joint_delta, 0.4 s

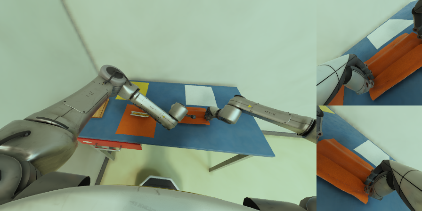R joints 41 67 -60 107 -144 54 -117, 572 -296 159, 0 0 -100, 100 0 0, 0, tips 18 46 132, 24 61 135, 6 59 134, -12 56 132. L joints 79 19 -109 104 32 -74 124, 566 -78 161, -1 -1 -100, -100 -1 1, 0, tips 18 -46 132, 25 -60 135, 7 -60 134, -11 -57 131. Torso joints 849. Base. Head 6 50. Camera 133 6 795, 64 7 -77, 11 -99 0

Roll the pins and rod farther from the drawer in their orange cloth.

R499498499495500496498501t500508497i499493498m500499499r500500500 L498499499495498503499501t500493498i499506498m500501500r500500500 B500500500 E500500
